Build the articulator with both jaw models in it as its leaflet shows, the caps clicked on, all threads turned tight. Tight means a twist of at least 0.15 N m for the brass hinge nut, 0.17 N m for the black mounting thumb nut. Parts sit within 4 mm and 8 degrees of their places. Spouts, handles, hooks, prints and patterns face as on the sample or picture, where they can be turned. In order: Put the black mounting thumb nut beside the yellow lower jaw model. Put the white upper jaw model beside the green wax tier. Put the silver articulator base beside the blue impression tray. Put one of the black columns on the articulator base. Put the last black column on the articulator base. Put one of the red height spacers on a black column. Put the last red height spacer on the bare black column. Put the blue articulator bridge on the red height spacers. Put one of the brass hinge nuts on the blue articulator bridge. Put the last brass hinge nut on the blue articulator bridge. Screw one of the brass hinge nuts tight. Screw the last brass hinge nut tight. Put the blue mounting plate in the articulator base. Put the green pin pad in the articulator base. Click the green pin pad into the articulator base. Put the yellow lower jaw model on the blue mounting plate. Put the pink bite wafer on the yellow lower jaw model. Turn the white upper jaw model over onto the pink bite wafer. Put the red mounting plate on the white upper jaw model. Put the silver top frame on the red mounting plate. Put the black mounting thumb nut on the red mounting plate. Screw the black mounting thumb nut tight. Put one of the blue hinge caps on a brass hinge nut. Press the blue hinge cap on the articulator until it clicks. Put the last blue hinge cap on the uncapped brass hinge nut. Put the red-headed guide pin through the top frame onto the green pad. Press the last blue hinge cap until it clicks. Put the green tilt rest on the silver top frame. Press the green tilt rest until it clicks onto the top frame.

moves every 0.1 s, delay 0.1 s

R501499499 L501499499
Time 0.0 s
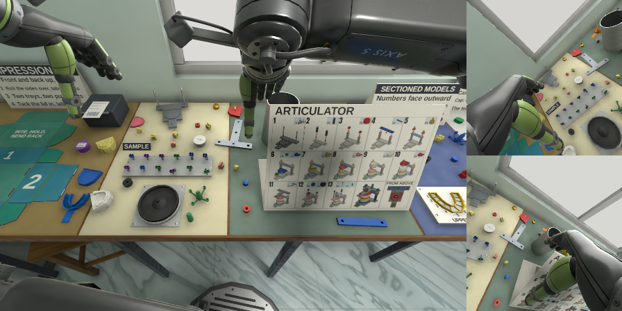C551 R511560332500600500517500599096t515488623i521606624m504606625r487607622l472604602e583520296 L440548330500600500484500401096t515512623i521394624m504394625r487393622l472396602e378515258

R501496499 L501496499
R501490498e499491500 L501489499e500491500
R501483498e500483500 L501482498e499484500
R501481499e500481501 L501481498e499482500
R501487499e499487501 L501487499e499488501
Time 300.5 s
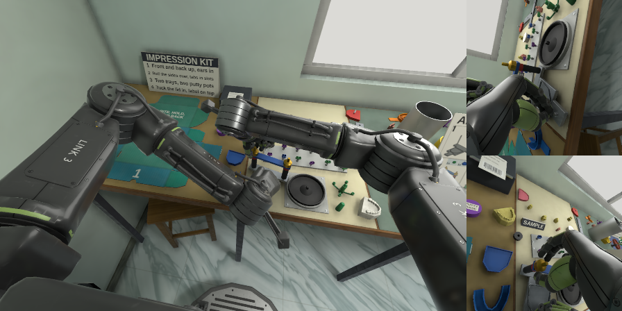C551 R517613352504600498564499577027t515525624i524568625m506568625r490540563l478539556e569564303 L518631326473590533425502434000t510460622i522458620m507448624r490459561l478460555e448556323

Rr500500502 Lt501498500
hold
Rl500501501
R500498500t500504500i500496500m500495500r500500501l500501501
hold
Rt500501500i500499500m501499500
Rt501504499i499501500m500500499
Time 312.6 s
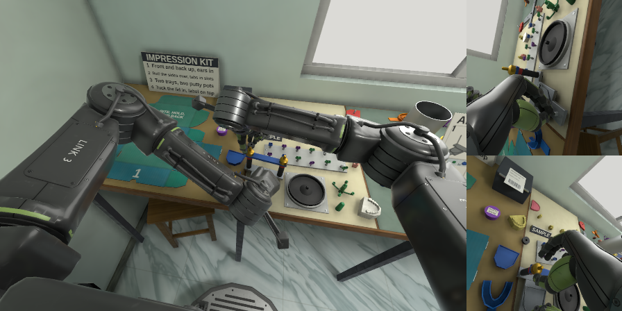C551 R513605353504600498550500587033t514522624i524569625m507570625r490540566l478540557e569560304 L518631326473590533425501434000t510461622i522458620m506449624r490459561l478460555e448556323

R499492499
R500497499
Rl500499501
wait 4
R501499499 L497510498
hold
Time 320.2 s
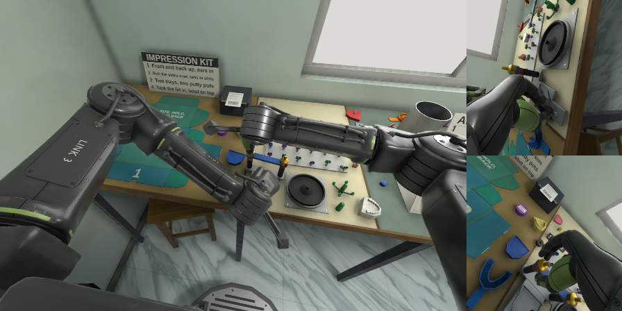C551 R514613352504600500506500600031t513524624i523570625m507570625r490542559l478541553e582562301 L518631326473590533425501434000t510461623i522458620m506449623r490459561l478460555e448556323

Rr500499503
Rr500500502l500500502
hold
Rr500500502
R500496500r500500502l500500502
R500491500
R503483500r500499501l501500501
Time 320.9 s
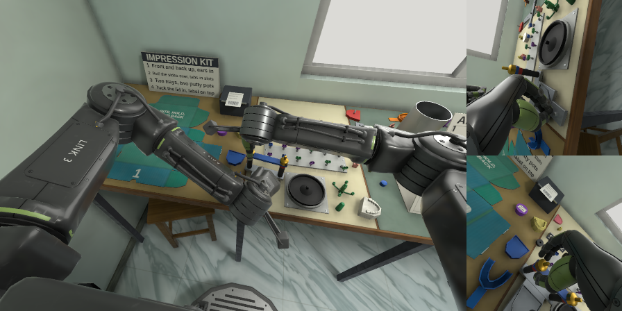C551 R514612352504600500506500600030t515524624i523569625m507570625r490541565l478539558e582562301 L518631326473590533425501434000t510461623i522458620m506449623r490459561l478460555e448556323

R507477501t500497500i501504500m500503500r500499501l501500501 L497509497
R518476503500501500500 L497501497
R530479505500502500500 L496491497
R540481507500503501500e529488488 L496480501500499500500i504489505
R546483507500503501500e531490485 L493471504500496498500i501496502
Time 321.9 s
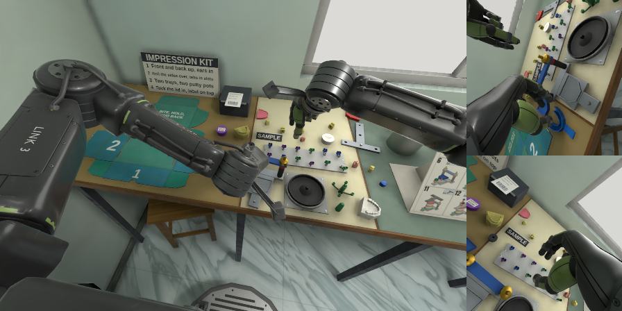C551 R550593359503600499515500599036t515521624i524573625m507572625r490540566l479539560e607552287 L506610332475594524439503421048t511485625i528423628m506423627r490460564l479461557e429542321

R548486508501503501500e520493482 L470463521498485493500t502507499i497492498m500492499
R549486508500504501500 L470464520497485493500
R549485508500504500500 L470464521497485494500t501499500
R548483509501503500500 L470463522497485494500t501499500
R548485509500503500500 L470464521497485494500
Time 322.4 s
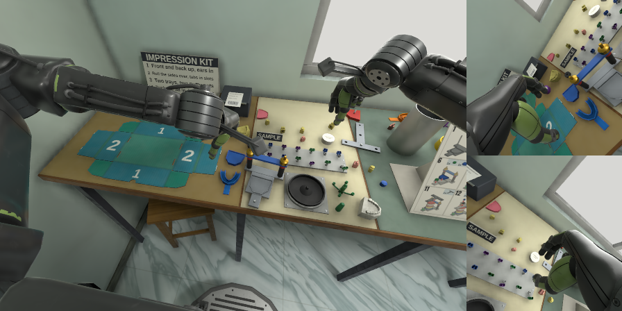C551 R575586364502600499521500598036t515521624i524573625m507572625r490540566l479539560e616549280 L491592343481597514461506408072t513498624i525410626m506411625r490460566l478461559e414536314

R548486508500504500500 L470463521498485494500i499500500e479487485
R548486508501504500500 L469463521498485494500
R548485508501503500500 L469463521497485494500t501499500i499501500
R549484508500503500500e501492498 L469464521497484493500e493496493
R547486508500503500500e499491501 L471465520498485494500e492492491
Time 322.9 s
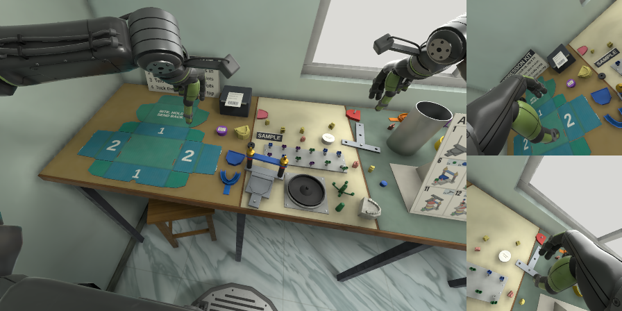C551 R601579369501600500527500596036t515521624i524573625m507572625r490540566l479539560e620547275 L475572355491599504490503401071t514497624i524410625m506411625r490460566l478461559e402530306

R544488508501503500500 L473468519498487494500e495489492
R536494506501503500500 L478475514498490496500
R525499504501502500500 L485483508499493498500
R514506501500501500500 L493491504500496499500
R505507500
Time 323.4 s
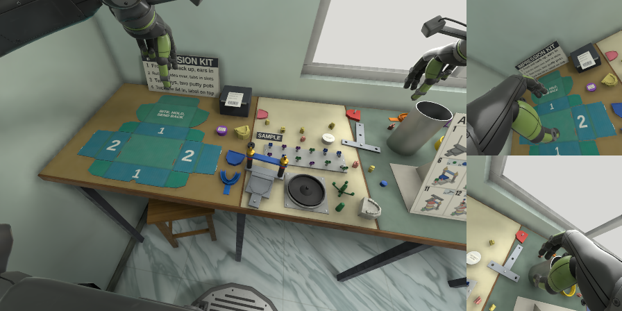C551 R624575373500600500532500595036t515521624i524573625m507572625r490540566l479539560e619544276 L462557364500600499513499401070t515496624i523411625m506411625r490460566l478461559e399526302

R500505499
hold
hold
hold
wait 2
R498498499
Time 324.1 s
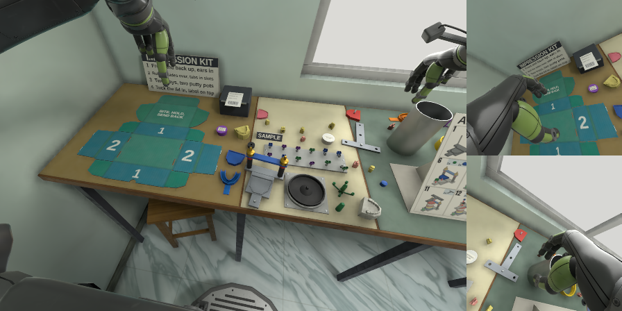C551 R625577374500600500532500595036t515521624i524573625m507572625r490540566l479539560e619545276 L462557364500600499513499401070t515496624i523411625m506411625r490460566l478461559e399526302

R498497498
hold
hold
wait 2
B501497500
B501492500
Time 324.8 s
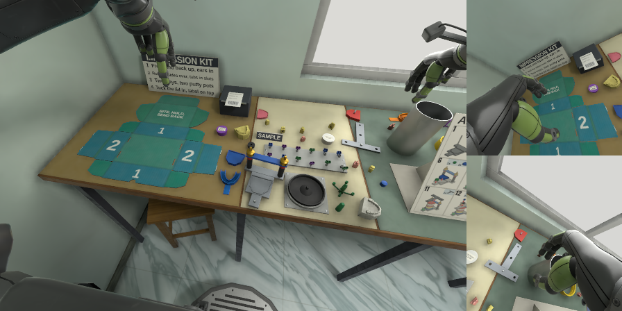C551 R624577373500600500532500595036t515521624i524573625m507572625r490540566l479539560e619545275 L462557364500600499513499401070t515496624i523411625m506411625r490460566l478461559e399526302

B502487500
L503499498 B503482500
B504477500
B504473500
B504470500
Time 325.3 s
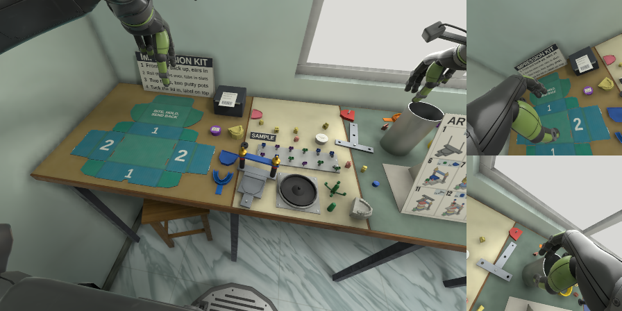C551 R625576373501600500532500595036t515521624i524573625m507572625r490540566l479539560e620545275 L462557364500600499513499401070t515496624i523411625m506411625r490460566l478461559e400526302

B505466501
B506461501
B507457500
B507454500
B508451500
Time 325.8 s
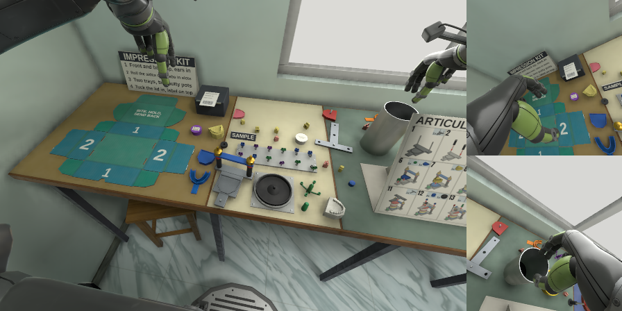C551 R625576373501600500532500595036t515521624i524573625m507572625r490540566l479539560e622545276 L462557364500600499513499401070t515496624i523411625m506411625r490460566l478461559e403526302

B508448501
B509445501
B509443500
B510440500
B510438500
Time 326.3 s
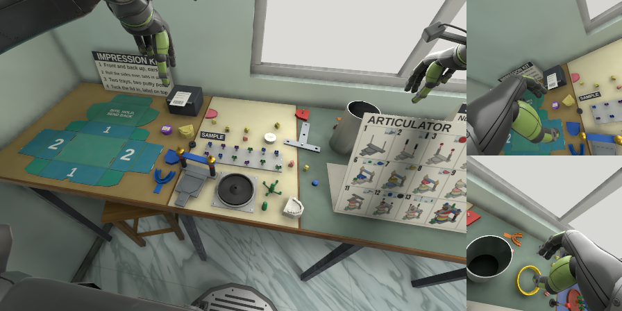C551 R624576373501600500532500595036t515521624i524573625m507572625r490540566l479539560e619545275 L462557364500600499513499401070t515496624i523411625m506411625r490460566l478461559e400526302

B510437501
B510435501
B510434501
B511434500
B511434500
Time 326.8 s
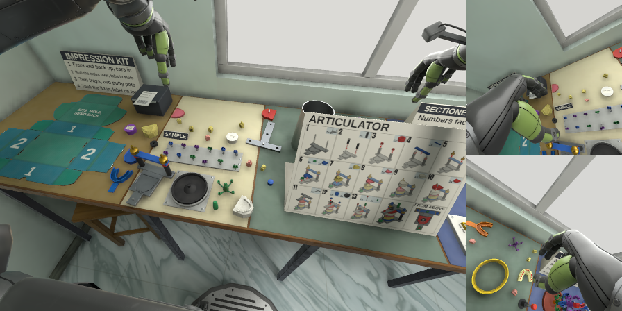C551 R624577373500600500532500595036t515521624i524573625m507572625r490540566l479539560e619545275 L462557364500600499513499401070t515496624i523411625m506411625r490460566l478461559e399526302

B511433500
B510434501
B510434501
B510436500
B510437500
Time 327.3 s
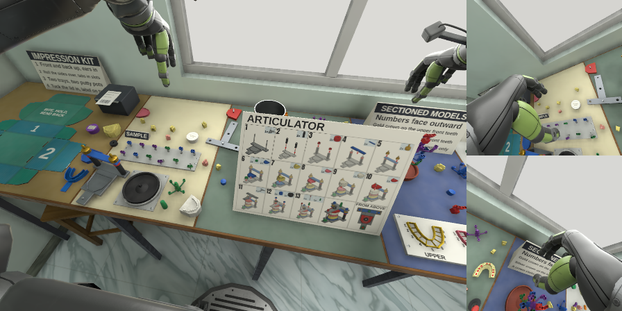C551 R624577373500600500532500595036t515521624i524573625m507572625r490540566l479539560e619545275 L462557364500600499513499401070t515496624i523411625m506411625r490460566l478461559e399526302

B510439501
B510440501
B509442500
B508445500
B508448501
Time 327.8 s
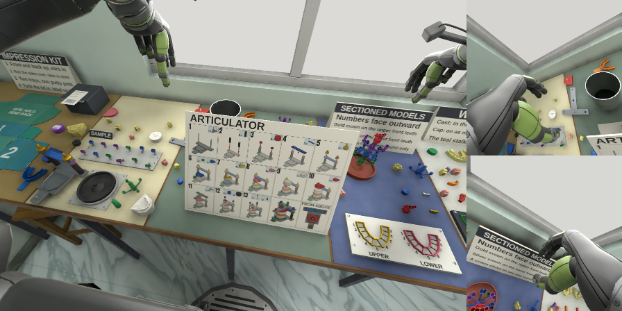C551 R624577373500600500532500595036t515521624i524573625m507572625r490540566l479539560e619545275 L462557364500600499513499401070t515496624i523411625m506411625r490460566l478461559e399526302

B508451501
B507455500
R498499500 B507458500
B506462500
B505466500
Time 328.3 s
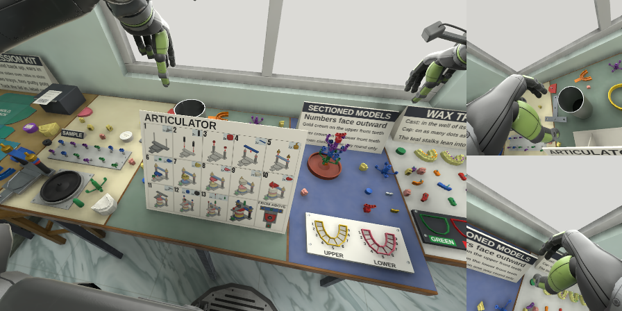C551 R624577373500600500532500595036t515521624i524573625m507572625r490540566l479539560e618545276 L462557364500600499513499401070t515496624i523411625m506411625r490460566l478461559e399526302

B505470500
B504473501
B503478501
B503483500
B502488500
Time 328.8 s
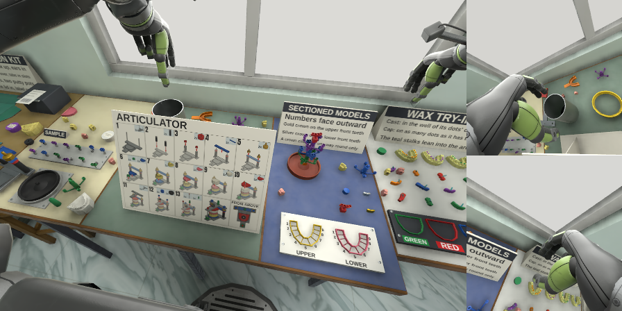C551 R624577373500600500532500595036t515521624i524573625m507572625r490540566l479539560e618545275 L461557364500600499513499401070t515496624i523411625m506411625r490460566l478461559e398526302

B501492500
hold
hold
hold
R499506498
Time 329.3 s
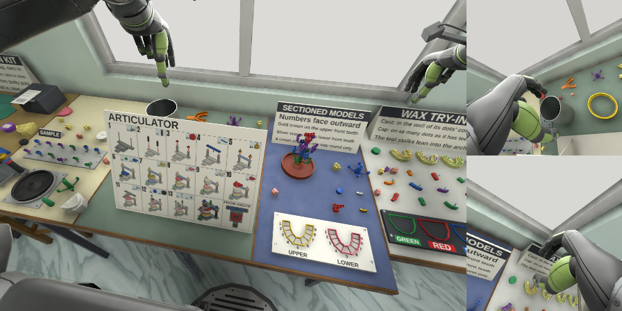C551 R624577373500600500532500595036t515521624i524573625m507572625r490540566l479539560e619545276 L462557364500600499513499401070t515496624i523411625m506411625r490460566l478461559e399526302

R501516498
R503529497
R504539496
R504546495
R504548495
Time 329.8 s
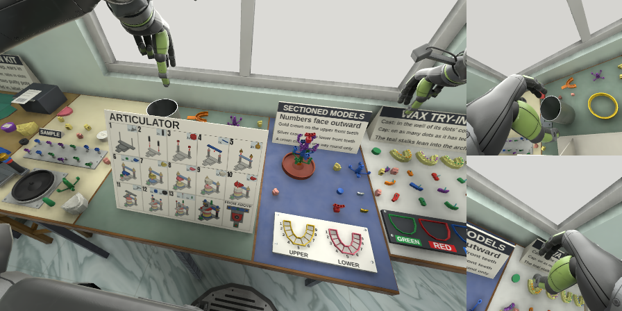C551 R625589373500600500532500595036t515521624i524573625m507572625r490540566l479539560e620550274 L462557364500600499513499401070t515496624i523411625m506411625r490460566l478461559e399526302

R504549496
R503547496501501500500e499517498
R502542497
R502533497
R500521498
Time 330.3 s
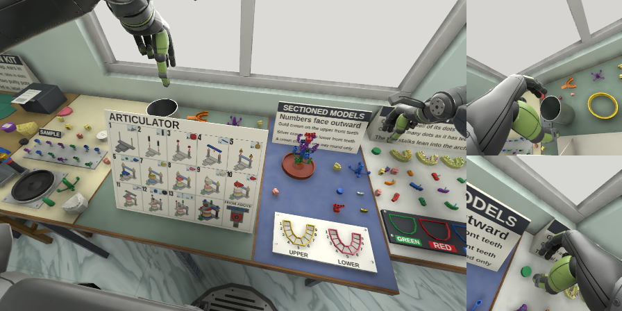C551 R628615371500600500533500594036t515521624i524573625m507572625r490540566l479539560e621561271 L462557364500600499513499401070t515496624i523411625m506411625r490460566l478461559e399526302

R500511498
R499504499
hold
R499498499
hold
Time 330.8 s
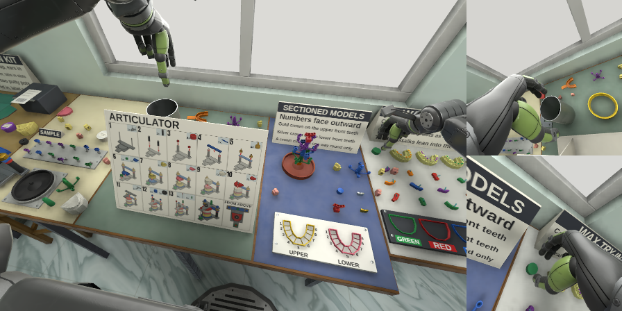C551 R628622371500600500533499594036t515521624i524573625m507572625r490540566l479539560e620564271 L462557364500600499513499401070t515496624i523411625m506411625r490460566l478461559e399526302

hold
hold
R500498499
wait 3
R499503499
R499508499
R500514499
R500518499
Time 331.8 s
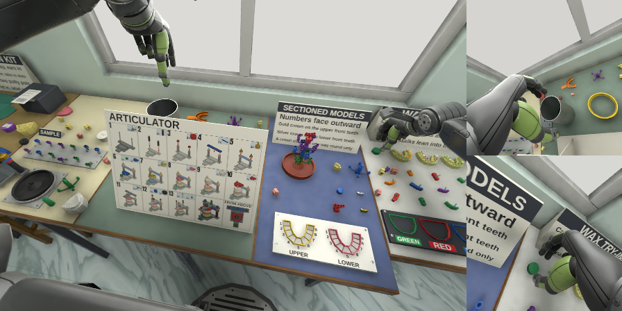C551 R628624371500600501533499594036t515521624i524573625m507572625r490540566l479539560e620564272 L462557364500600499513499401070t515496624i523411625m506411625r490460566l478461559e399526302

R500517499
R499512498
R499507498
R499503499
hold
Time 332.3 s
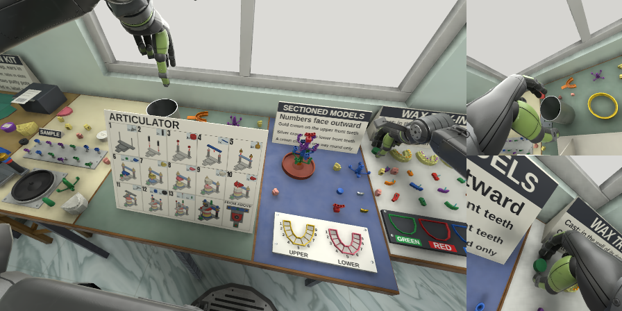C551 R628632371501600501533499595036t515521624i524573625m507572625r490540566l479539560e618568272 L462557364500600499513499401070t515496624i523411625m506411625r490460566l478461559e399526302

hold
Rt500505500i500496500m500495500
hold
hold
Rt500504500i500496500m500495500
Rm500495500
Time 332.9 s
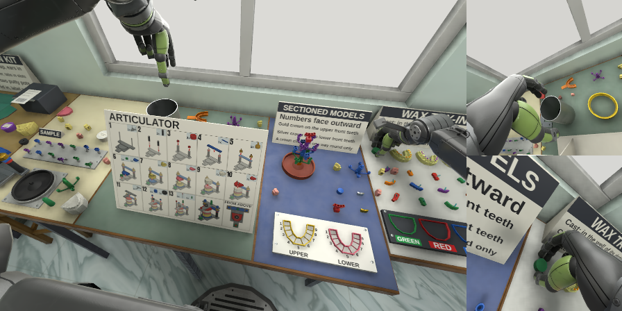C551 R628632371501600500533499594026t515526624i524568625m507567625r490540566l479539560e618568272 L462557364500600499513499401070t515496624i523411625m506411625r490460566l478461559e399526302

Rt500503500i500496500
Rt500499500i500496500m499500500
Rm500501500
Ri499496500
Rt500502500i499501500m500499500
